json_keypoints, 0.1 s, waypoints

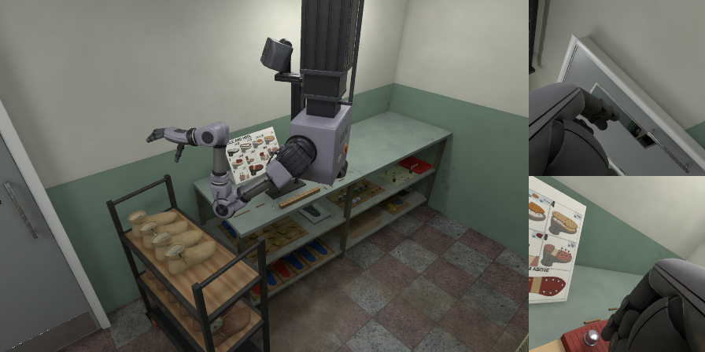R 351 -500 219, 11 -33 -94, 15 -93 34, 0, tips 21 44 80, 20 47 125, 5 43 75, -11 40 66, -27 38 59. L 514 339 673, 63 20 -75, -77 -1 -64, 96, tips 15 12 123, 26 -105 124, 5 -106 125, -16 -106 122, -40 -102 103. Base. Camera -308 1156 1232, 38 -75 -54, -90 -43 -3
{"right": {"points": [337.5, -461.1, 331.7, 349.6, -491.1, 215.7, 352.6, -509.7, 222.6], "thumb": [20.9, 44.1, 80.2], "index": [20.4, 47.2, 124.6], "middle": [5.0, 43.4, 74.8], "ring": [-11.3, 40.3, 66.2], "little": [-27.1, 37.7, 59.4]}, "left": {"points": [438.4, 314.9, 763.4, 469.0, 338.8, 635.9, 558.0, 340.1, 710.3], "thumb": [15.0, 12.0, 123.1], "index": [25.9, -105.4, 124.4], "middle": [5.0, -106.2, 125.3], "ring": [-16.1, -106.3, 121.7], "little": [-39.7, -102.0, 103.2]}, "base": [0.0, 0.0, 0.000]}

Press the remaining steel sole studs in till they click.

{"right": {"points": [317.5, -449.0, 331.0, 329.9, -479.5, 215.1, 332.9, -498.0, 222.1], "thumb": [21.6, 43.7, 80.2], "index": [20.6, 47.6, 124.4], "middle": [5.0, 43.4, 74.7], "ring": [-11.0, 40.2, 67.0], "little": [-27.2, 37.8, 60.4]}, "left": {"points": [438.7, 314.9, 764.4, 468.9, 338.5, 636.8, 558.2, 340.1, 710.9]}, "base": [-0.4, 0.3, 0.000]}
